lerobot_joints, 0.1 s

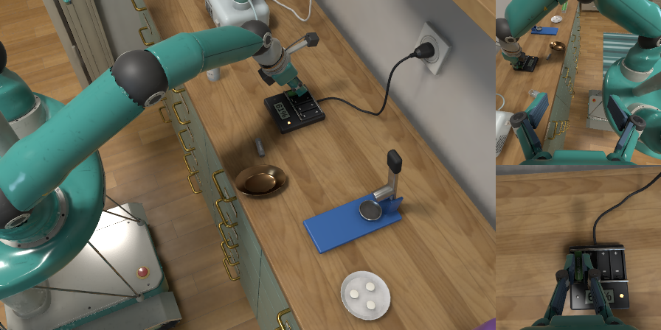R joints -15 58 63 138 -38 38, 748 -63 45, 52 0 -85, 0 -100 0, 13. L joints 2 -13 117 31 71 81, 356 146 286, 12 -75 -65, -99 -10 -6, 96. Torso joints 529. Camera 327 -723 903, 21 49 -84, 92 -40 0
{"right_j1.pos": -15.0, "right_j2.pos": 57.6, "right_j3.pos": 62.7, "right_j4.pos": 138.2, "right_j5.pos": -38.4, "right_j6.pos": 38.0, "right_grip.pos": 13, "left_j1.pos": 2.5, "left_j2.pos": -12.9, "left_j3.pos": 117.3, "left_j4.pos": 30.5, "left_j5.pos": 71.3, "left_j6.pos": 81.0, "left_grip.pos": 100, "t1.pos": 528.7}

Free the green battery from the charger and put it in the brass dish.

{"right_j1.pos": -15.1, "right_j2.pos": 57.4, "right_j3.pos": 62.3, "right_j4.pos": 138.7, "right_j5.pos": -38.9, "right_j6.pos": 37.6, "right_grip.pos": 0, "left_j1.pos": 2.5, "left_j2.pos": -13.0, "left_j3.pos": 117.4, "left_j4.pos": 30.5, "left_j5.pos": 71.3, "left_j6.pos": 81.0, "left_grip.pos": 100, "t1.pos": 528.7}
